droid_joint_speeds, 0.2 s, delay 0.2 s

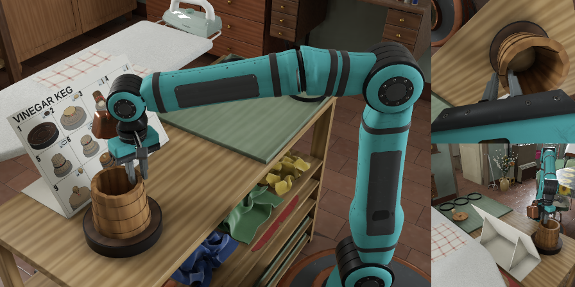R joints -37 1 100 0 79 54, 544 359 149, 0 0 -100, 30 95 0, 21. Camera -172 965 938, 49 -63 -60, -79 -62 0

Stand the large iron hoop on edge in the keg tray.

[0.10, -0.08, -0.13, 0.00, 0.20, -0.10, 0.81]
